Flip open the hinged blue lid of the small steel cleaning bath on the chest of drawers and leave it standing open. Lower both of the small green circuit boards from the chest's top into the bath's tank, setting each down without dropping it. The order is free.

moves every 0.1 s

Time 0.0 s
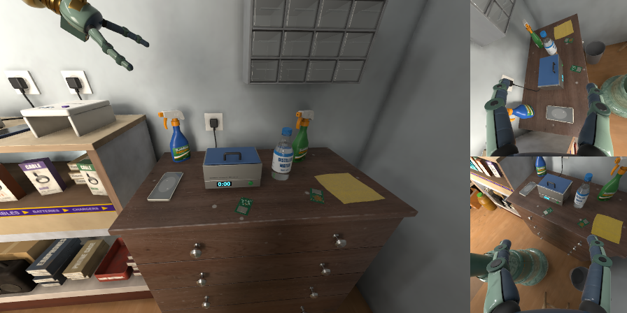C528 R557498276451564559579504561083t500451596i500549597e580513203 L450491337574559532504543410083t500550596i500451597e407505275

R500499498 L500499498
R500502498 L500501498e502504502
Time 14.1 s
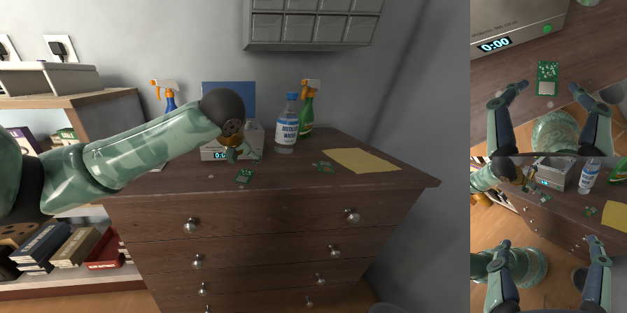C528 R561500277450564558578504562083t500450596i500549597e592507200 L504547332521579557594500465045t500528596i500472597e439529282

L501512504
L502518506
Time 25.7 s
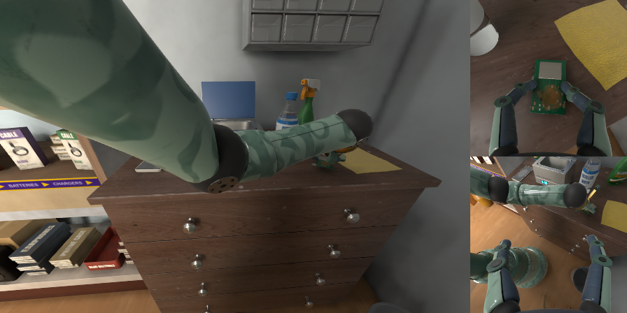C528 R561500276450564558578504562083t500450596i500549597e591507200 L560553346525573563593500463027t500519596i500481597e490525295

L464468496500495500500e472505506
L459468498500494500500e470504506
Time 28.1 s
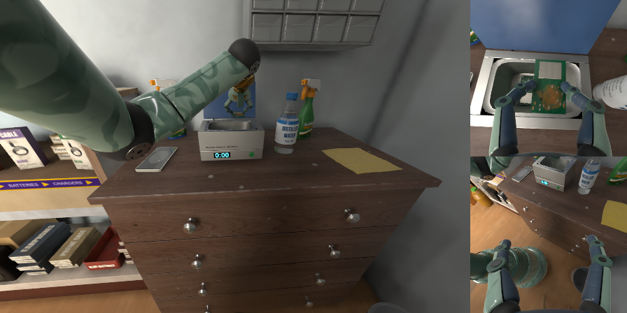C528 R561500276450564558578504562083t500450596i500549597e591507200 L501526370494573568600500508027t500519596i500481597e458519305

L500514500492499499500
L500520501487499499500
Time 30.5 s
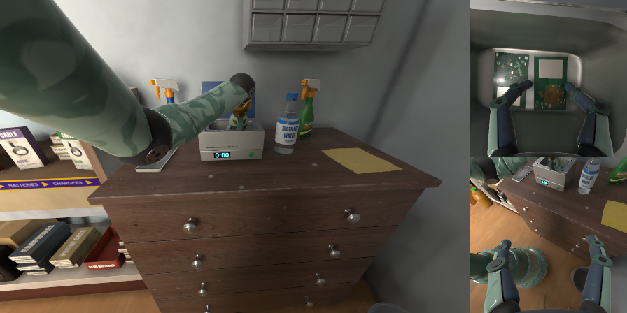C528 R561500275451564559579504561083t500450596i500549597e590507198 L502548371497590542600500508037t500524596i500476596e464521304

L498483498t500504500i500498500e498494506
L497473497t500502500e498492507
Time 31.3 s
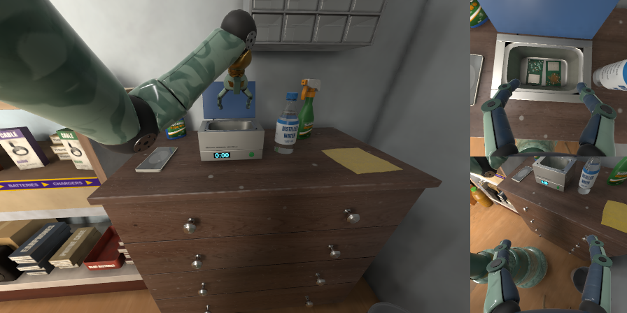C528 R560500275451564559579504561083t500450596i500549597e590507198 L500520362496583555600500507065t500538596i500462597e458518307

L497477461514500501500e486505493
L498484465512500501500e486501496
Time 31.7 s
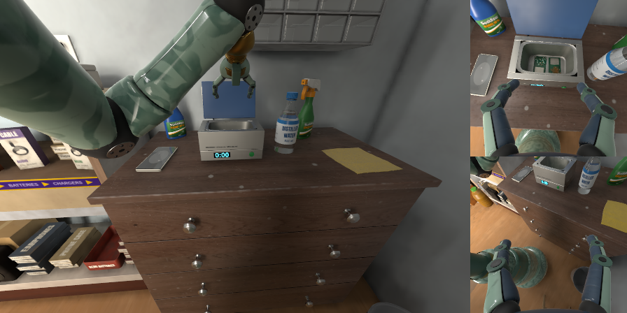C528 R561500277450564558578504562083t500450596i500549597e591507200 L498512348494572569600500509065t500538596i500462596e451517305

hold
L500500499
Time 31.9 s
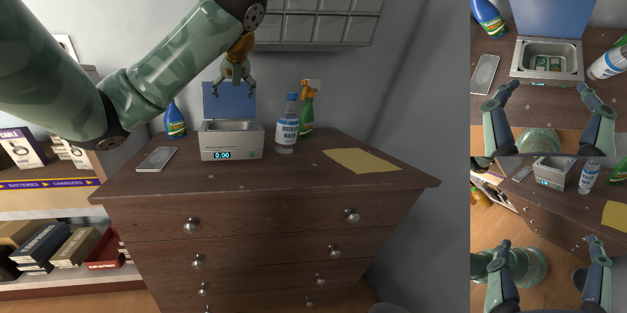C528 R561500277450564558578504562083t500450596i500549597e592507200 L498512346493571570600501509065t500538596i500462596e449516306

hold
L499499499
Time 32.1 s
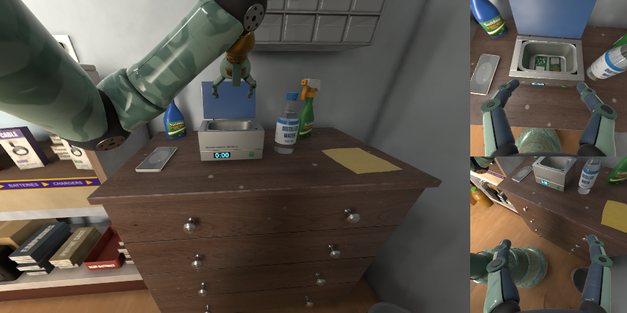C528 R561500277450564558578504562083t500450596i500549597e591507200 L498512346493571570600501509065t500538596i500462596e449516305

hold
hold
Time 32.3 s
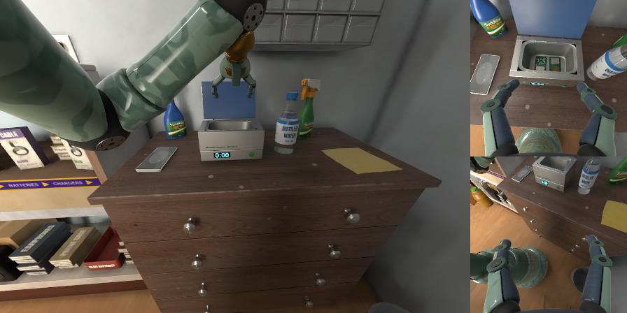C528 R561500277450564558578504562083t500450596i500549597e591507200 L498512346493571570600500509065t500538596i500462596e449516305

hold
hold
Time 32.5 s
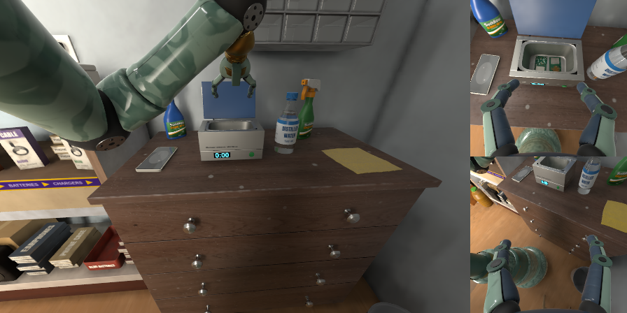C528 R561500277450564558578504562083t500450596i500549597e591507200 L498512346493571570600501509065t500538596i500462596e449516305

hold
hold
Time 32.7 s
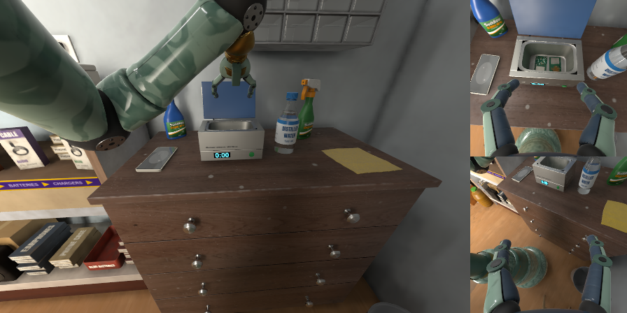C528 R561500277450564558578504562083t500450596i500549597e591507200 L498512346493571570600501509065t500538596i500462596e449516305

done
